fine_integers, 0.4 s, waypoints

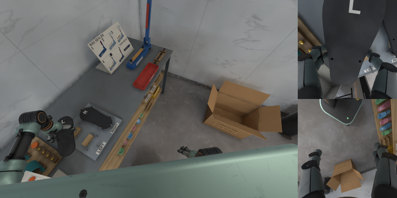R 165 -237 927, 6 0 -100, 85 53 5, 126, tips 0 -75 146, 12 74 147, -12 74 147. L 403 469 908, 0 -1 -100, 39 -92 1, 93, tips 0 56 145, 12 -55 147, -12 -55 147. Base. Camera 120 -7 1649, 54 -7 -84, -13 -99 0
16476,-23693,92660,14956,27012,461,12610,0,-7491,14557,1151,7366,14673,-1152,7366,14673,40282,46867,90775,30650,6290,-85,9326,0,5564,14537,1151,-5465,14662,-1152,-5479,14689,0,0,0

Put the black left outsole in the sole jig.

16455,-23690,92661,14871,27099,499,12610,0,-7487,14559,1151,7360,14675,-1151,7361,14675,40844,42167,89726,28119,13690,-41,7833,0,3545,14485,1151,-3966,14680,-1152,-3880,14718,38,-33,-1
